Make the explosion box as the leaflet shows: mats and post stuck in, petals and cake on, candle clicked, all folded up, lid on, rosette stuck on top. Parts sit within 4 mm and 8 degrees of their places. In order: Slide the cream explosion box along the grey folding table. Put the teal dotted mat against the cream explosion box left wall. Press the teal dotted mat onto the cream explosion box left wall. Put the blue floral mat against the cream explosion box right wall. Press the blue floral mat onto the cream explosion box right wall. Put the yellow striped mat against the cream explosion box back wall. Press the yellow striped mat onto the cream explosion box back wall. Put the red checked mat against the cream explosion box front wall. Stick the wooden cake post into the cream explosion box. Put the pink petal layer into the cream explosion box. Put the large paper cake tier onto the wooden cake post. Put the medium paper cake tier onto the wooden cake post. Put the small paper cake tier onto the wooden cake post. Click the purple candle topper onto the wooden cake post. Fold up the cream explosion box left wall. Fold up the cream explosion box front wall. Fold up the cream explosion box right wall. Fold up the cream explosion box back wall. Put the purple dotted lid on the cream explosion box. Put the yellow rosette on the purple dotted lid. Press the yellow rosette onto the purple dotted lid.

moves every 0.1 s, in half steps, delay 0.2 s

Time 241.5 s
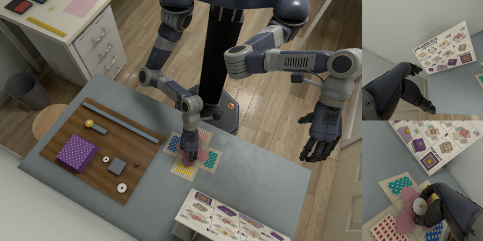C564 R515748334501600500497500400054t515512625i524581626m506581625r490542557l478541552e465723416 L591658314500600500513500599096t515512623i521394624m504394625r487393622l472396602e549650379

Rr500500503l500500503
Rr500500502l500500502
Rr500500502
hold
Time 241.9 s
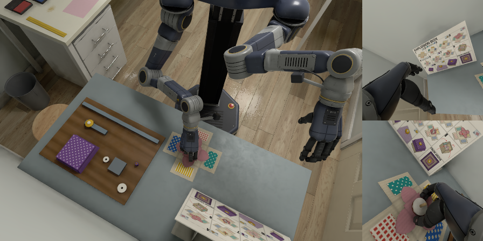C564 R515748334501600500497500400056t515511625i524582626m506582625r490542563l478540558e465723416 L591658314500600500513500599096t515512623i521394624m504394625r487393622l472396602e549650379

Rl501500501
Rr500499501
hold
Rr500499501l500499501
R499500502r500499501
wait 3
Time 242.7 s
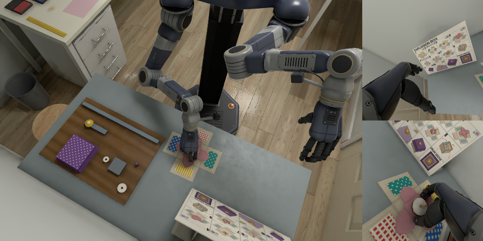C564 R514748334501600500497500400056t515511625i524582626m506582625r490540566l478539560e465723416 L591658314500600500513500599096t515512623i521394624m504394625r487393622l472396602e549650379

R502484501t500503500i500499500m500499500e493490486
R502466501t501508499i500496499m500496499r500500499l501500498
R500452503t500503500i500498500m500498500r501500500l501500500
R497448500t500499500r500500501
R481452489500504500500i500501500r500500501
